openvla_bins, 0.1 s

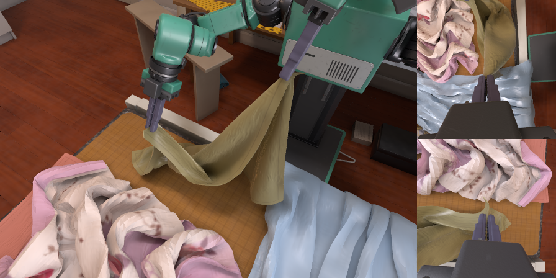R -142 -33 639, -31 77 56, -85 -49 20, 3. L 135 -116 433, -26 64 72, 53 -53 66, 3. Camera 766, 0 -61 -79

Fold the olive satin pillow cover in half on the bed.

115 115 122 123 131 138 16 127 134 124 122 134 135 14
